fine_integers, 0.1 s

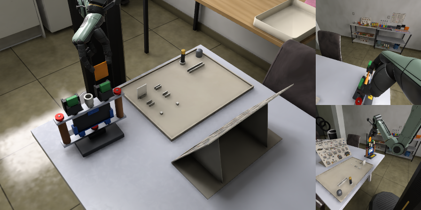R 570 101 1086, 38 31 -87, 59 -81 -4, 29, tips 19 23 149, 19 87 150, 8 54 76, -13 52 67. Base. Camera 1455 265 1778, -70 3 -71, 4 100 1
57037,10124,108589,-27326,-8723,-6994,2887,1927,2283,14871,1950,8743,15012,798,5417,7572,-1348,5204,6723,0,0,0

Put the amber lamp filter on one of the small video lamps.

57494,9727,107586,-27385,-8637,-7129,1382,2039,3106,14764,2045,7946,14902,801,5335,7642,-1346,5212,6726,21,-2,-1
